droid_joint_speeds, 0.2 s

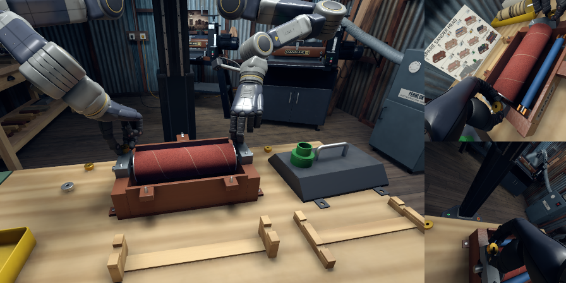R joints 36 80 -103 72 120 -89 -115, 424 -154 118, -1 2 -100, -84 55 1, 18, tips 14 29 124, 24 62 126, 6 62 125, -10 40 61, -21 40 55. L joints 60 78 -113 118 40 -49 49, 423 146 118, -1 2 -100, -89 46 2, 18, tips 15 -31 124, 24 -63 125, 6 -64 125, -10 -40 60, -21 -40 55. Torso joints 676. Base. Camera 936 -27 397, -86 16 -48, 19 98 0

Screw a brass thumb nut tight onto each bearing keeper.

[0.40, -0.07, 0.05, 0.32, -0.01, 0.50, 0.79, 0.97, 0.000, 0.019, -0.004, -0.003, -0.010, 0.000, -0.001, -0.006, -0.004, 0.000, 0.000, -0.013, -0.002, -0.001, -0.008, -0.08, 0.57, -0.28, -0.27, 1.12, 1.07, -1.42, 0.97, 0.000, -0.003, -0.006, 0.000, 0.000, 0.000, 0.000, 0.007, -0.004, 0.000, 0.000, -0.006, -0.002, 0.001, -0.007, 0.001, 0.000, 0.000, 0.00]
